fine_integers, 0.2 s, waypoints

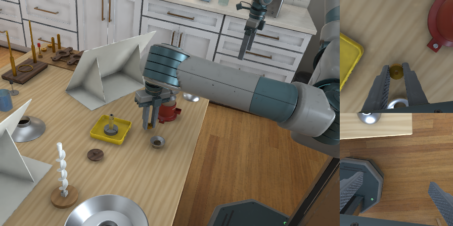R 419 -369 258, 0 0 -100, 0 -100 0, 128. L 628 121 31, 0 -1 -100, -56 -83 0, 25. Base. Camera 218 970 791, 29 -76 -59, -88 -45 14
41910,-36927,25808,-31399,4,33,12800,62761,12113,3119,30021,-9101,46,2507,0,0,0

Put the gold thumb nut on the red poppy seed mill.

41900,-36910,25820,-31408,4,14,12800,62761,11962,6544,30587,-7008,26,0,9,8,4
